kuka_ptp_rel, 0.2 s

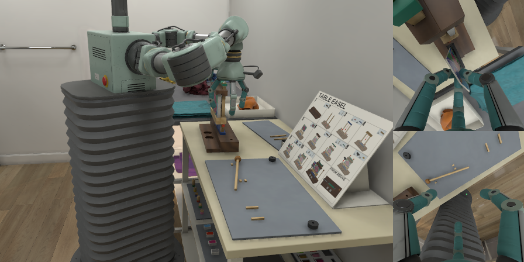R joints 78 106 -56 137 -117 128 -12, 210 -449 282, 0 0 -100, -100 0 0, 93, tips 0 -54 147, 47 27 147, -47 27 147. L joints 96 16 -94 72 140 -111 64, 551 59 215, -13 -6 -99, -88 47 9, 2, tips 0 10 147, 8 -5 146, -7 -5 146. Torso joints 393. Base. Camera -483 -1277 571, 53 78 -33, 83 -56 2

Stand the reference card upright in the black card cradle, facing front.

R: PTP_REL {A1 0.00, A2 -0.03, A3 0.05, A4 0.05, A5 0.00, A6 0.05, A7 0.05}
R: GRIP(93.0)
L: PTP_REL {A1 0.25, A2 -0.27, A3 -0.81, A4 2.05, A5 -1.97, A6 0.92, A7 1.88}
L: GRIP(0.0)
